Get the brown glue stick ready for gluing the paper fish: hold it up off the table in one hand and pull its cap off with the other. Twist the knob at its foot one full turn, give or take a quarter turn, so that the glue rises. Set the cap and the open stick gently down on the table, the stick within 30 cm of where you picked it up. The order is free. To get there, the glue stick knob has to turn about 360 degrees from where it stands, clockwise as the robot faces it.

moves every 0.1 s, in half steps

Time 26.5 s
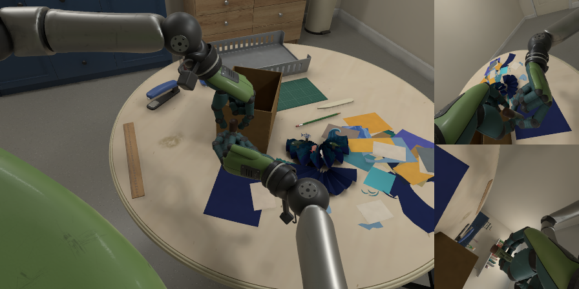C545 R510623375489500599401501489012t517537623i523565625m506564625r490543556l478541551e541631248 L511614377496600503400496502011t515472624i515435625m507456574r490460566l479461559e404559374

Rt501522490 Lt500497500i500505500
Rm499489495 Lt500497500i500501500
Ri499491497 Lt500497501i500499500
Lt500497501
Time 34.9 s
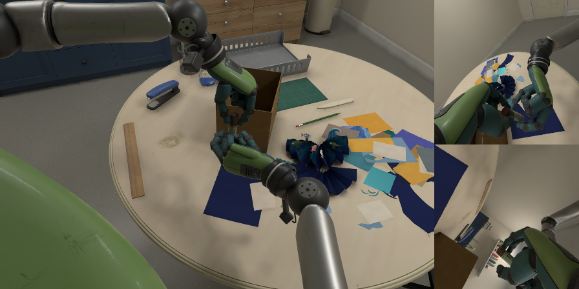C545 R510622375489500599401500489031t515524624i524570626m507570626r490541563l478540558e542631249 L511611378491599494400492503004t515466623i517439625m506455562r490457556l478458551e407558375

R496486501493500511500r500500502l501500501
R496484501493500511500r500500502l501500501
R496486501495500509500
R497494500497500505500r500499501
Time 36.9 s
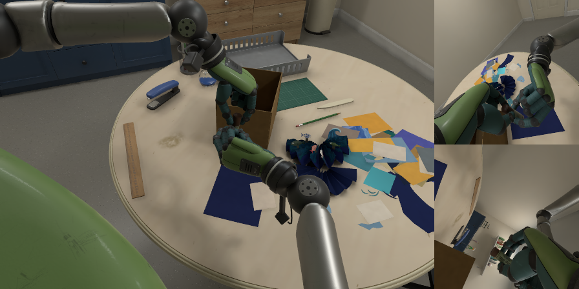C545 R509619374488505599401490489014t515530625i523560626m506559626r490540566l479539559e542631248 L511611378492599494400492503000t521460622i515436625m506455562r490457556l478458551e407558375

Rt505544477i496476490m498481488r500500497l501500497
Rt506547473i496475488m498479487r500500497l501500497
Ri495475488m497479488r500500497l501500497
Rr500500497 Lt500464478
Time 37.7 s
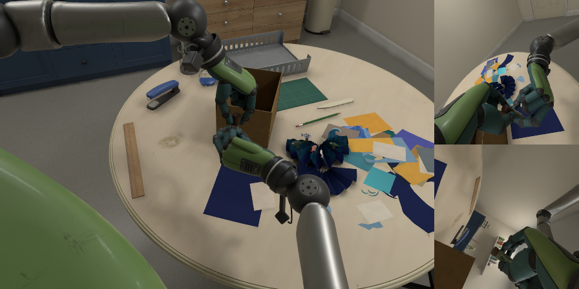C545 R510619375488505599401489489011t516532624i524559626m507558625r490540559l479539553e542631249 L511610377491599494400492503000t520460622i515436625m506455562r490457556l478458551e407558375

L503490500
L503488500
Rr500501499l500501499 L503486500
L503484500
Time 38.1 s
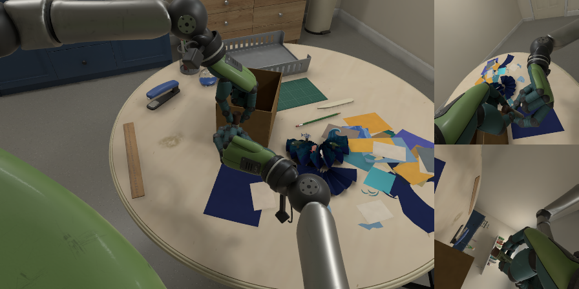C545 R510618375488504599401489489011t515532624i524558626m507558625r490541557l478541552e542631249 L511609378491599494400491503000t520461622i515436625m506455562r490457556l478458551e407558375

Lt499464479i511549468
Rr499501499l500501499
hold
L501492502t499463477
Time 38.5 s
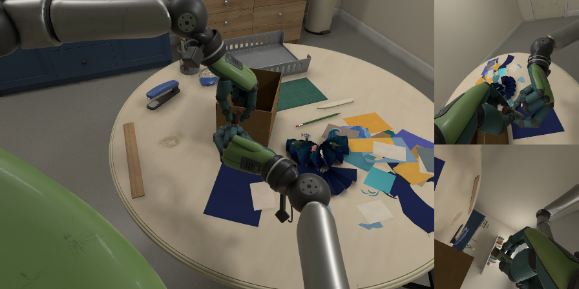C545 R510618375488504599401489489011t514532624i524558626m507558625r490542556l478542551e542631249 L511608377492599494400492503001t518462623i515437625m506455562r490457556l478458551e407558375

hold
L501490502
L501488502
L501486502
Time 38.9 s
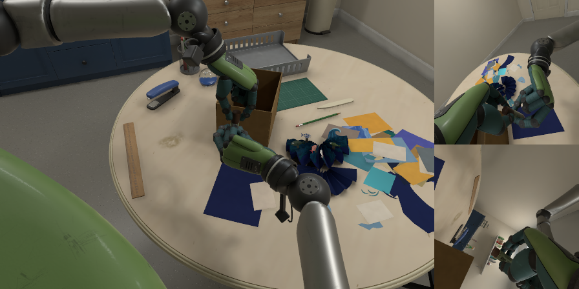C545 R510618375488504599401489489011t514532624i524558626m507558625r490542556l478542551e542631249 L511608378492599494400492503001t516462623i515437625m506455562r490457556l478458551e407557375

L501486502
Rt509545474i495474487r500501500
hold
hold
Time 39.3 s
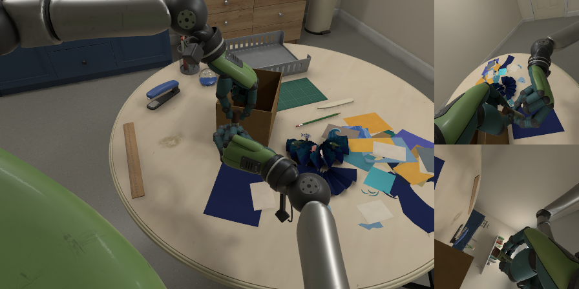C545 R510618375488504599401489489011t514532624i523558626m507559625r490543556l478542551e542631249 L511607378491599494400492503001t515462623i515437625m506455562r490457556l478458551e407557375

Lt504458473i512551463
L501490502t505457472i512552462
L501486502t505457471i512552461
L504484502
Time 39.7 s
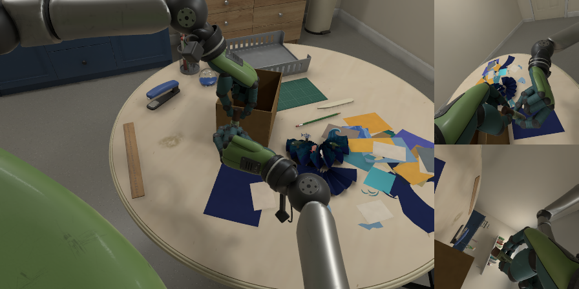C545 R510618375488505599401489489011t515532624i523559626m507558625r490543556l478542551e542631249 L511606378492599494400492503000t513461623i516436625m506455562r490457556l478458551e407557375

hold
Lt515461475i511553461
Lt513478484i504519487
Lt511483489i498495511
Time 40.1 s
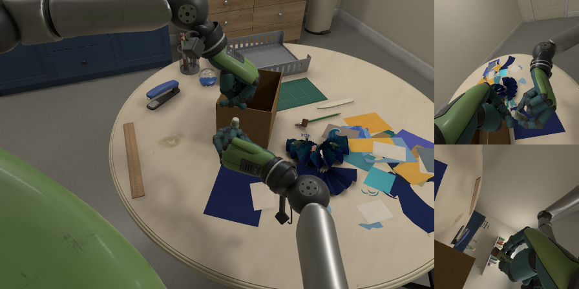C545 R509619375488505599401490489011t515532624i523559626m507558625r490543556l478542551e542631248 L512605378492599494400492503000t511438610i524481600m506453562r490457556l478458551e408556375

Lt504523514i491463528m500503513r500502510l501503508
Li493469523
Li495475516
L500500500t506510505m500500503l500500502
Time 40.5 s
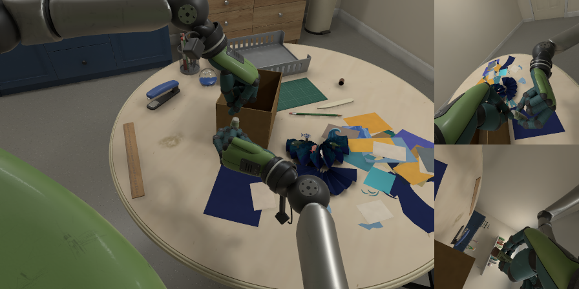C545 R509619375488505599401490489011t515532624i523559626m507558625r490543556l478542551e542631249 L512605378492599494400492503000t509450620i519461621m506456574r490459566l479461559e408556375

hold
Lt506509504
Lt506508503i499492503
Lt506509503i500491503
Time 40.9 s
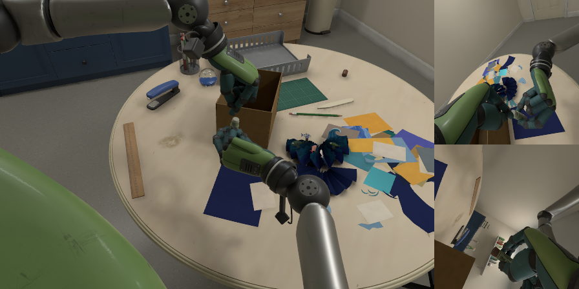C545 R510619375488505599401490489011t515532624i523559626m507558625r490543556l478542551e542631249 L512605378491599494400492503000t508451620i519460621m506456574r490459566l479461559e408556375

hold
Lt505505502i500493503m500500498r500500498l500499498
Lm500500497r500500497
Lt504505502i501493503m500500497l501500497
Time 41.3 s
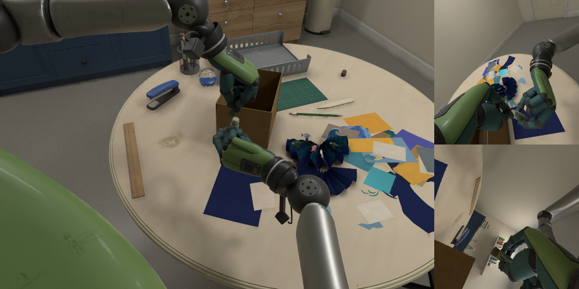C545 R510619375488505599401490489011t515532624i523559626m507558625r490543556l478542551e542631249 L512605378491599494400492503000t509451620i519460621m506456572r490459564l478461558e408556375

Li501493503m500500497r500500497l501500498
Ri496473486 Lm500500497l500499498
Lt503505502
R505504496493502501500t507539480i496476489m498482491 L493490504t503507502i502492504
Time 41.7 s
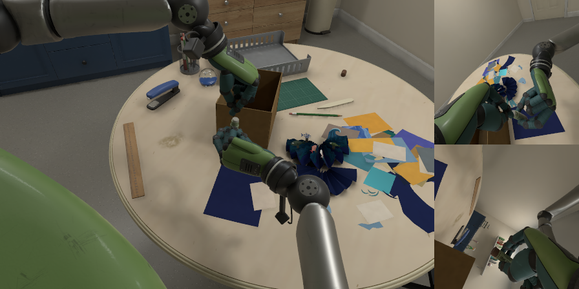C545 R510619374488506599401489489011t515532624i523558626m507558625r490543556l478542551e542631249 L512605378491599494400492503000t509452620i520459622m506456569r490459561l478460555e408556375

R515508493478506502500t506533485i497480491m498485493 L480474511t502516503i501484506m500500502r500500502l500500501
R527516486463510505500t506530488i496482492m498487494 L459472516502494499500t502523503i500475505m500500505r500500503l500500502
R541526477447512508500t505527489i495484493m498488494 L436488519503488497500t502522502i499475502m500500505
R550534469438514510500t505525491i495485494m500489495 L417504519503482497500i498483499r500500502l500500502
